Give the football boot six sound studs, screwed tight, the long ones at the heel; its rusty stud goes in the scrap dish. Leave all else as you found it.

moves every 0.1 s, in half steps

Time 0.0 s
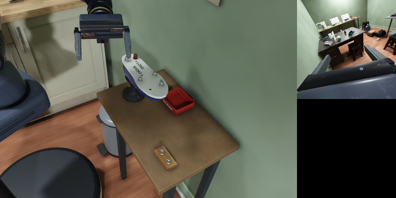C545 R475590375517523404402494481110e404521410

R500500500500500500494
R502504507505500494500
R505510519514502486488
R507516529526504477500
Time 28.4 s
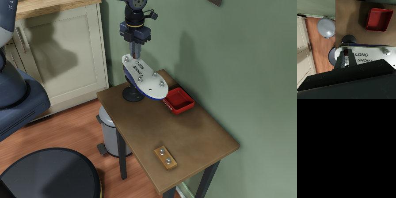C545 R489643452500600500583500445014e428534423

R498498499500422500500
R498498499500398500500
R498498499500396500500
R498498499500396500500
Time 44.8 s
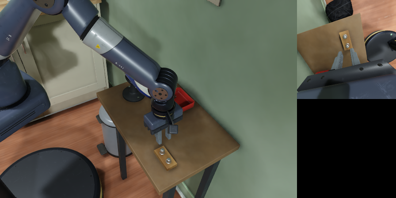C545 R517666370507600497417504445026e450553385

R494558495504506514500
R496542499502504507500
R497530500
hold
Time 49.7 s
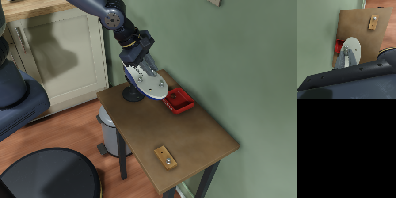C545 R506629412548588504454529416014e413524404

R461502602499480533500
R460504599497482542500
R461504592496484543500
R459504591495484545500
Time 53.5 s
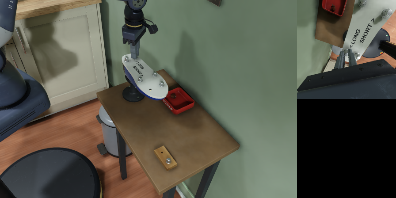C545 R489643452500600500466500406014e428534423

R498500499500516500500
R498500499500536500500
R498500499500564500500
R498500499500592500500
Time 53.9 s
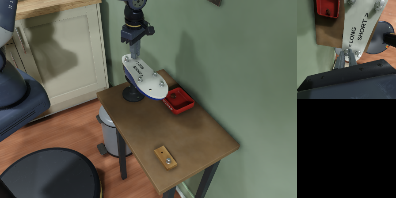C545 R489643452500600500442500419014e428534423

R498500499503606500500
R498500499503608500500
R498500499500608500500
R498500499500608500500
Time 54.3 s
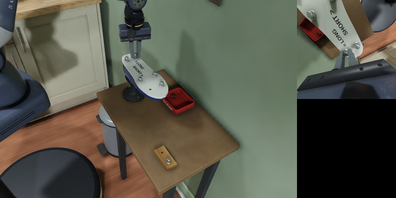C545 R489643452500600500403500476014e428534423

R498500499503606500500
R498500499503608500500
R498500499502606501500
R496500499502606501500
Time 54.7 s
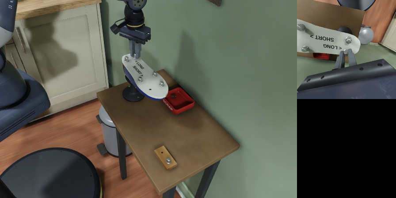C545 R490643452500600500420500560014e428534423

R496500499500608500500
R496500499502606501500
R496500499503606500500
R496500499502608501500
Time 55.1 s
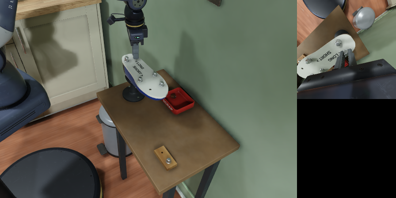C545 R490643452501600500489500599014e428534423

R497500500502608501500
R497500500502608501500
R497500500503606500500
R497500500503608500500
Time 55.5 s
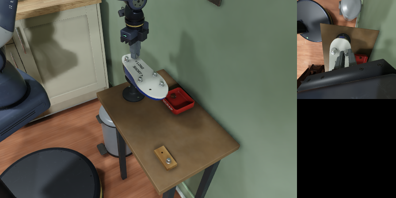C545 R490643452500600499565500576014e428534423

R497498500503606500500
R497498500503606500500
R497496500503606500500
R497496500503606500500
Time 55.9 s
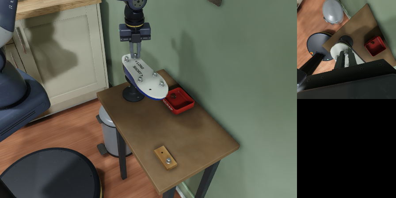C545 R489643452500600499600500507014e428534423

R497494500503608500500
R497494500503600500500
R497494500500560500500
R497494500500522500500
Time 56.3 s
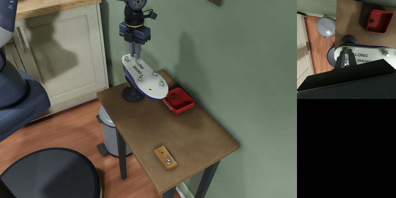C545 R489643452500600499583500444014e428534423

hold
hold
R498498499
R498498499500500500500
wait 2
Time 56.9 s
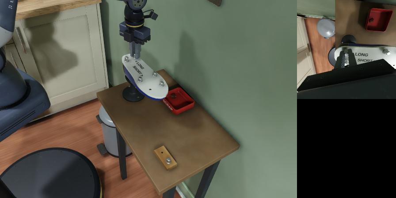C545 R489643452500600500581500442014e428534423

R498498499500500500510
R498498499500500500509
hold
hold
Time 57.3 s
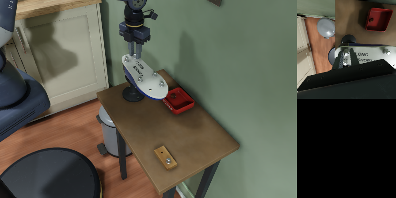C545 R489643452500600499581500442023e428534423

R500498500500482500500
R499496502500442500500
R499496502500408500500
R498496499500396500500
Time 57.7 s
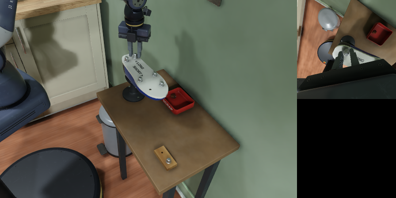C545 R489642452500600500599500488023e428534423

R498498499500394500500
R498500499500394500500
R500500500498394499500
R500498500498394499500
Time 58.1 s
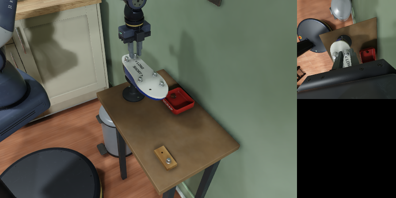C545 R489642452501600500578500562023e427534423

R498498499500394500500
R498498499499392502500
R498500499497396500500
R500500500500394500500
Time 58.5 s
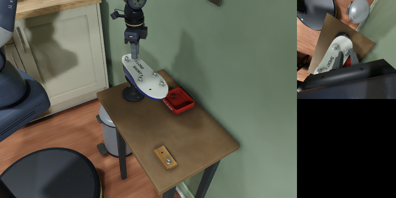C545 R489642452500600499509501600023e427534423

R500500500500392500500
R498498499498394499500
R498498499498394499500
R498500499500394500500
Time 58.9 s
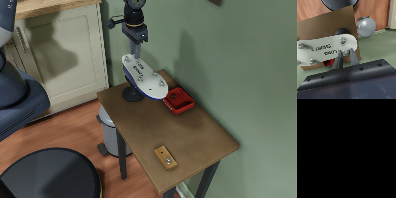C545 R489642452501600500442501582023e427534423

R500500500499394502500
R500500500497392500500
R500498500498392499500
R498498499500394500500
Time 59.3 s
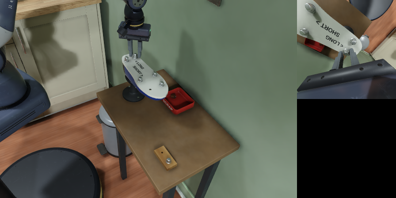C545 R489642452500600500400500505023e428534423

R498498499500392500500
R498500499498394499500
R498500499498392499500
R498500499500392500500
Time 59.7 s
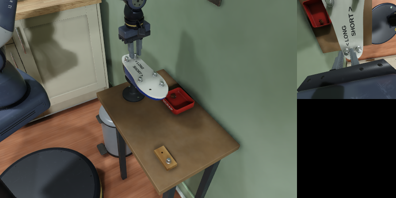C545 R489643452500600500428500431023e427534423

R501500498499392502500
R501498498498396499500
R498498499498412499500
R497498500500450500500
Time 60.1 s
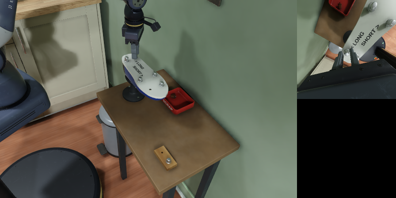C545 R489643452500600500484500401023e428534423

hold
hold
hold
R498500499500500500477
hold
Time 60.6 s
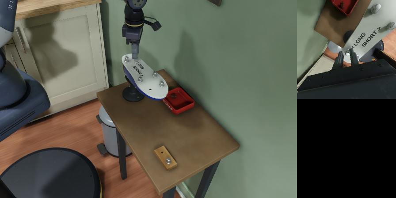C545 R489643452500600500491500400018e428534423

hold
hold
R499500502500518500500
R499500502501558498500
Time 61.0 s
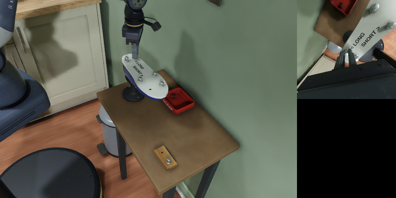C545 R489643452500600499486499401014e428534423

R499500502501592498500
R499500502503606500500
R499500502503608500500
R499500502503608500500
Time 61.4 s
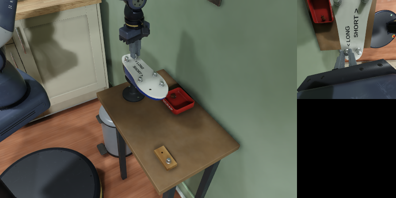C545 R489643452500600500429500429014e428534423

R499500502503606500500
R499500502503606500500
R499500502503608500500
R499500502503608500500
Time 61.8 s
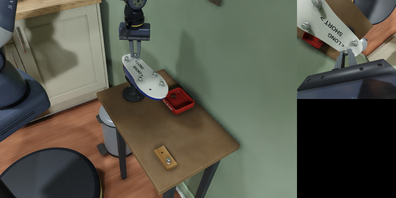C545 R489643452500600499401500512014e428534423

R499500502503608500500
R499500502503606500500
R499500502503608500500
R499500502503608500500
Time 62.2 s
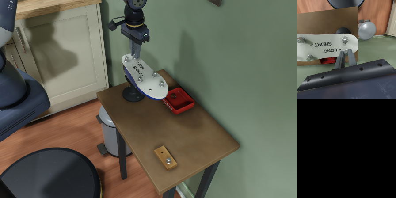C545 R489643452500600499439501579014e428534423

R499500502503610500500
R499500502503608500500
R499500502503606500500
R499500502503606500500
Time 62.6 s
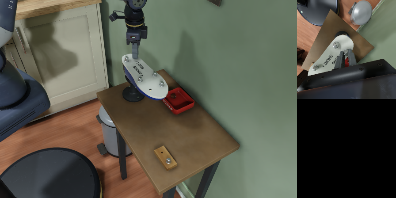C545 R490643452500600499516501599014e428534423

R499500502503606500500
R499500502503608500500
R499500502503610500500
R499500502503608500500
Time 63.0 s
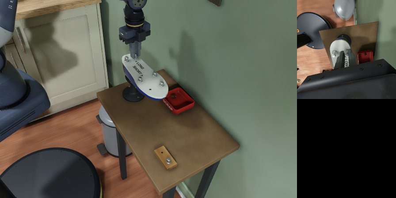C545 R489643452500600499582500558014e428534423

R499500502503610500500
R499500502503606500500
R499500502501606498500
R499500502501610498500
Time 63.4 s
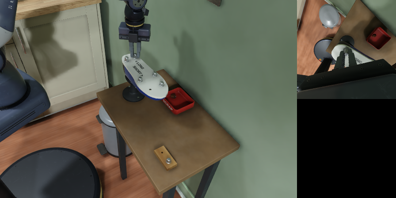C545 R489643452500600499598500480014e428534423

R499500502503590500500
R499500502501550498500
R499500502501516498500
hold
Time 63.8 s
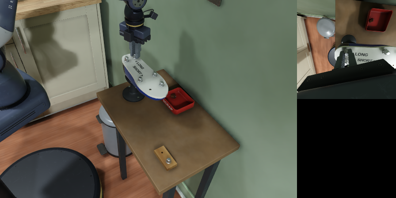C545 R489643452500600499581500442014e428534423

hold
R499500502500500500510
R499500502500500500509
hold
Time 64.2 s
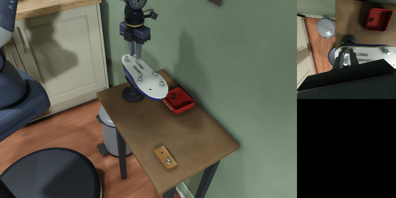C545 R489643452500600499581499442024e428534424

hold
R500500500501482498500
R500500500500442500500
R498498499500408500500
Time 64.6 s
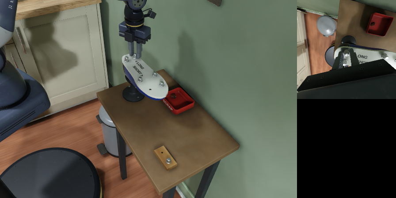C545 R489643452500600500591500459023e428534424

R498498499500396500500
R498500499500394500500
R498500499500396500500
R500498497498394499500
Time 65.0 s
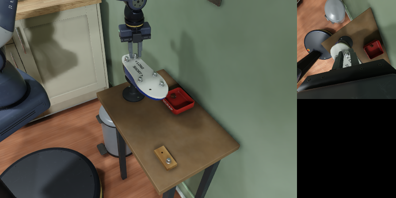C545 R489643452500600500596500527023e428534423

R501498498498394499500
R500500500499394502500
R498500499499394502500
R498500499498392499500
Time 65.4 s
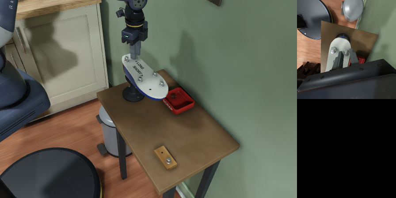C545 R490643452500600500538500593023e428534423

R498498499498394499500
R498498499500396500500
R498500499500394500500
R498500499497394500500
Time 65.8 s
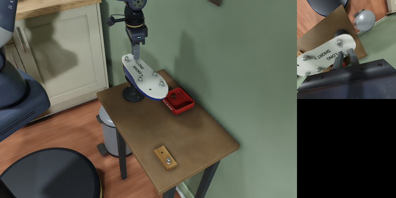C545 R489643452500600500459500591023e428534423

R500498500497394500500
R500498500500394500500
R498500499500394500500
R498500499498392499500
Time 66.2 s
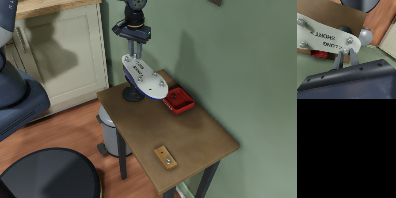C545 R489643452500600500406500534023e428534423

R498500499498394499500
R498498499500392500500
R498498499499392502500
R500500500498396499500
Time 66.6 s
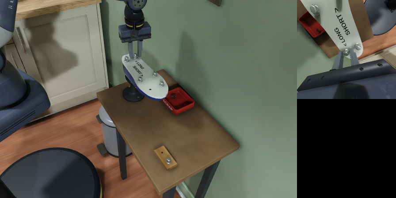C545 R489643452500600500410500456023e428534423

R500500500498394499500
R498498499500394500500
R498498499500394500500
R498500499498412499500
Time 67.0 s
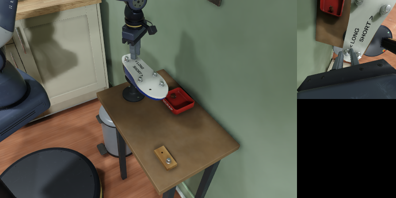C545 R489643452500600500469500405023e428534423

R498500499498450499500
R500500500500486500500
hold
R498498499
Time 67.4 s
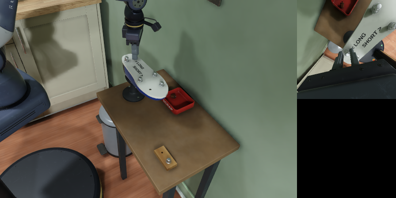C545 R490643452500600500491500400023e428534424

R498498499500500500477
hold
hold
hold
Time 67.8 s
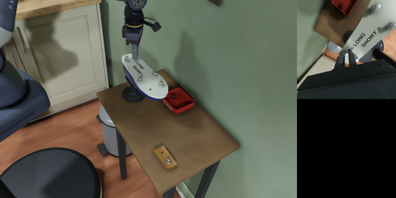C545 R489643452500600499491499400014e428534424

R499500502500518500500
R499500502501558498500
R499500502503592500500
R499500502503606500500
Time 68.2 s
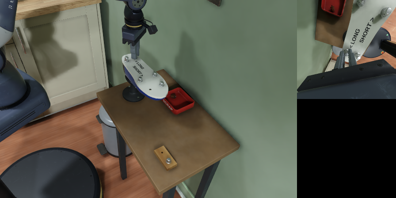C545 R489643452500600499455500411014e428534424

R499500502503610500500
R499500502503610500500
R499500502503608500500
R499500502503606500500
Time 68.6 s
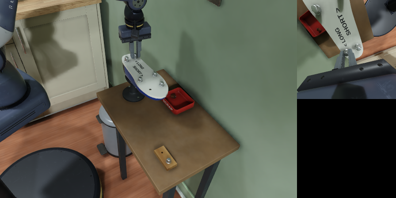C545 R489643452500600499407500463014e428534424

R499500502503608500500
R499500502503608500500
R499500502503608500500
R499500502503610500500
